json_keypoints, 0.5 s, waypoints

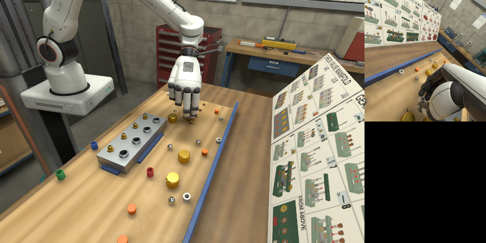R 648 -132 82, 0 -1 -100, 9 -100 1, 10, tips 22 50 176, 34 81 178, 9 81 178, -14 58 81, -31 59 73. Base. Camera 694 -722 454, -10 81 -58, 99 16 6
{"arm": {"points": [647.5, -131.4, 202.0, 646.3, -117.3, 81.9, 648.9, -147.3, 82.1], "thumb": [21.9, 49.8, 176.3], "index": [34.1, 81.4, 177.6], "middle": [9.1, 80.9, 177.6], "ring": [-13.8, 58.1, 80.6], "little": [-30.7, 58.9, 73.1]}, "base": [0.0, 0.0, 0.000]}

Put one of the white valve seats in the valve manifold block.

{"arm": {"points": [549.6, -166.8, 213.6, 548.0, -157.8, 93.5, 549.7, -177.7, 93.7], "thumb": [22.9, 61.2, 173.4], "index": [32.2, 75.1, 176.4], "middle": [8.6, 75.4, 175.6], "ring": [-14.3, 61.1, 79.0], "little": [-30.4, 59.4, 72.0]}}
